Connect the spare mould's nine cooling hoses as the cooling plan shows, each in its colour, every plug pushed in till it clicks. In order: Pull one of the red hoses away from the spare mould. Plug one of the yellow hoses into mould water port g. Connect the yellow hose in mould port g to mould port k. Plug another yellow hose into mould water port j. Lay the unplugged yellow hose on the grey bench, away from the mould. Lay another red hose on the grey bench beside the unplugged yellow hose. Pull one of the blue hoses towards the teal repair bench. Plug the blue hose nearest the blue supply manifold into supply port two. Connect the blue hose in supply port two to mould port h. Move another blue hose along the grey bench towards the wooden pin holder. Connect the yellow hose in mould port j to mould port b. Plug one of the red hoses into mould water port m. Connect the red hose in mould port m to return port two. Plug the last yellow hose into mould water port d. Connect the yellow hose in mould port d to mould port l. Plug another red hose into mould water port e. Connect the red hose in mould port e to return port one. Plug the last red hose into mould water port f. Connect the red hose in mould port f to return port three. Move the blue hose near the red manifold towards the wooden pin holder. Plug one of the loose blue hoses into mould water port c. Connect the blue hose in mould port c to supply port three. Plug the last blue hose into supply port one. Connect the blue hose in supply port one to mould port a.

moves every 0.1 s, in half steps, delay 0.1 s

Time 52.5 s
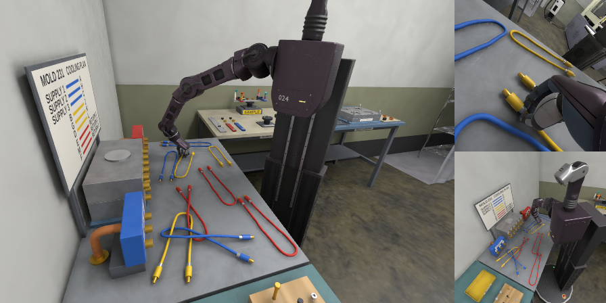C526 R448640515488599506599512508006t512526605i519546604m504542605r492534553l482534548e466542488

R493490488501486502500r500500498l500500498
R484480483501470502500r500500498
R475468476499454503500t503524491i499494498r500500498l500500498
R468462470499442503500t504527489i498493497m500487493r500500498e488446512
R467460462497436503500r500500498l500500498e492448518
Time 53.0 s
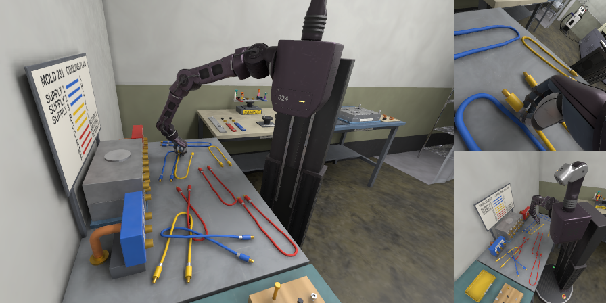C526 R443636511485599502593513533006t512526605i520545604m504543606r492534550l482534545e463535488

R469464452497436503500r500501498e495458515
R479470433496436502500i499492497l500501499
R489478416497436499500
R498486401497442497500r499501499
R507494393496448495500m498486493
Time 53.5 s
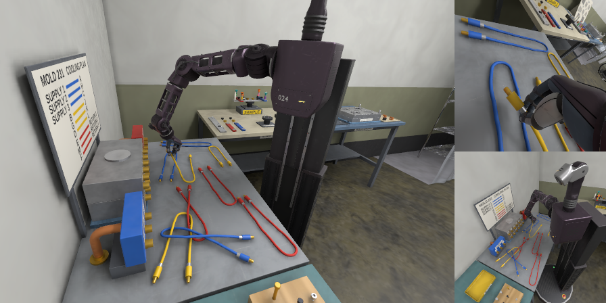C526 R437628494487599490560516579006t513527605i519546604m506543606r492535548l482535543e461524492

R513498391498452494500
R517500391498454496500r500501499
R522500391500454496500t503528489m498486492
R524500392500456496500
R528500391501456497500i499491497
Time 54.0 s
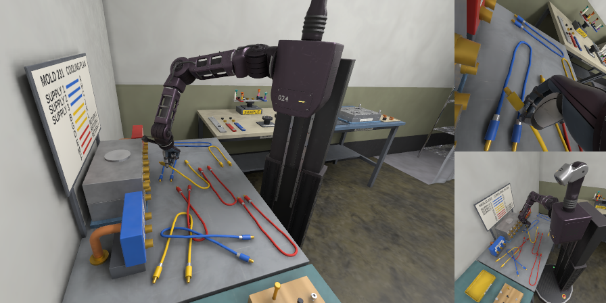C526 R441628465497599485521515597005t513526605i519545604m506543606r491536547l482535543e458526483

R531498392503458497500t501521492i499494498m498489494l500501499e487516427
R534500395504458498500t501515495i500497499m498491496e489514416
R536500394504458500500t500516495e493512416
R539500395504460500500e500516416
R536500398503462501500i499496499e505516418
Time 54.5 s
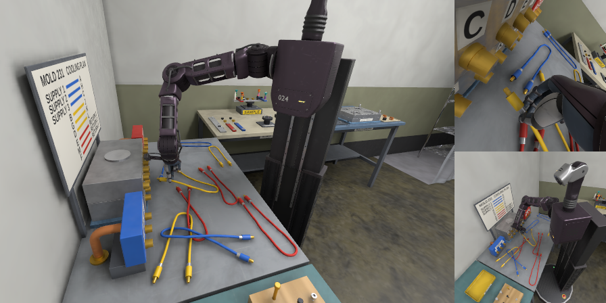C526 R449628437504599488482512598006t513526605i520546604m505542606r491536546l481536542e455530463

R524504412503468501500
R506508432502478499500
R492512460500488500500
R486510482
R490506496
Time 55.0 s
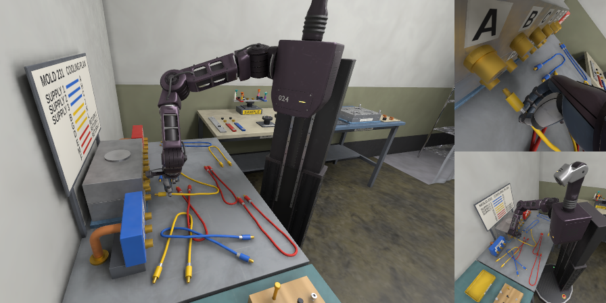C526 R451630419506599491462510592006t512525605i519546605m504542606r491536546l481536542e457534446

R497500499
hold
hold
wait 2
R503500503
hold
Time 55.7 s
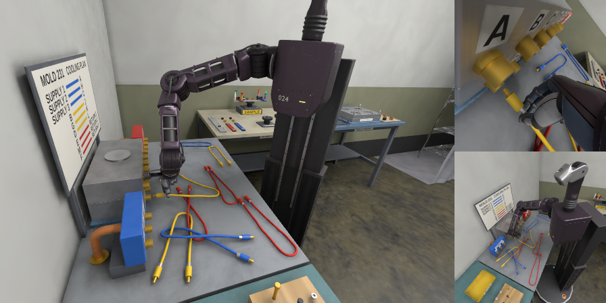C526 R450630418506599491462511592006t512526605i519546605m504542606r491536546l481536542e457535445

R503498503
hold
hold
hold
R503500497
R501500493
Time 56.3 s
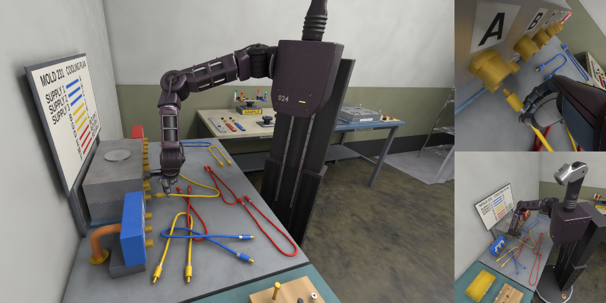C526 R450630419506599491462511592006t512526605i519546605m504542606r491536546l481536542e457535445

R499500492
R497500493
R496500495
R497500497
R495498498
